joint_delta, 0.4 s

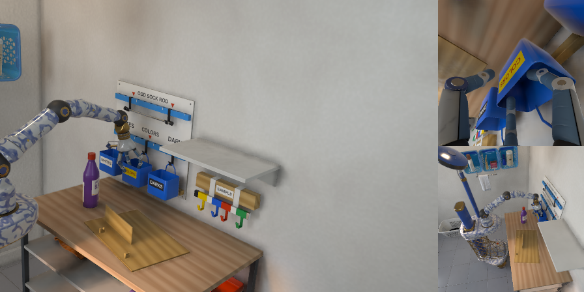R joints -10 54 -14 55 1 62 3, 712 -9 986, 17 -18 -97, 99 0 17, 63, tips 0 -40 147, 34 20 146, -34 20 147. Torso joints 567. Base. Camera -629 -1523 1759, 77 57 -30, 62 -78 11

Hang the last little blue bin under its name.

R501495500492499512498501t500500500i500501500m499500500 B500500500
